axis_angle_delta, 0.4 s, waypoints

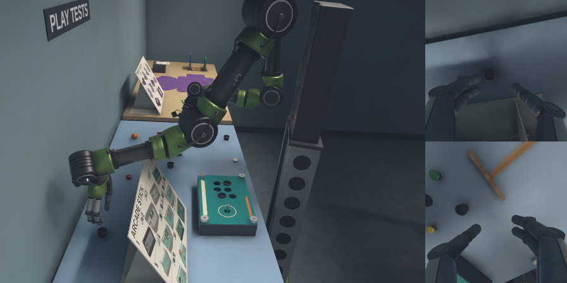R 381 -149 107, 0 1 -100, -31 -95 -1, 52, tips 0 -35 145, 12 35 146, -12 34 147. L 526 405 83, 0 0 -100, -2 -100 0, 52, tips 0 35 145, 12 -34 147, -12 -34 147. Base. Camera 79 1187 820, 11 -88 -46, -98 -17 8

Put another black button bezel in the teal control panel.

right position: -1.1 -11.3 -2.4; rotation: -0.06 0.01 -1.00 4.5; gripper: 5.3; thumb: 0.0 0.0 0.0; index: 0.0 0.0 0.0; middle: 0.0 0.0 0.0
left position: -0.1 1.4 -2.7; rotation: 0.05 -0.06 -1.00 3.8; gripper: 5.2; thumb: 0.0 0.0 0.0; index: 0.0 0.0 0.0; middle: 0.0 0.0 0.0
base: 0.0 0.0 0.0
